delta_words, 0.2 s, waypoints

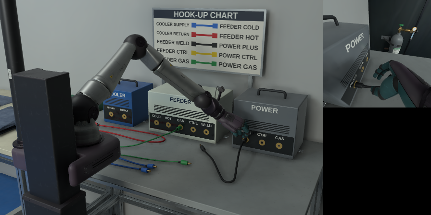R 329 610 1495, 33 84 43, 79 -1 -61, 25, tips 14 27 125, 24 66 125, 6 67 125, -10 40 62, -22 39 56. Base. Camera 1547, -1 31 95, 100 2 0

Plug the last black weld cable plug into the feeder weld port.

R left 8 up 7 near 14 tipnear 2 tipleft 1 close 1t500500499i500501500m500499500r500500502l500500502 B500500500
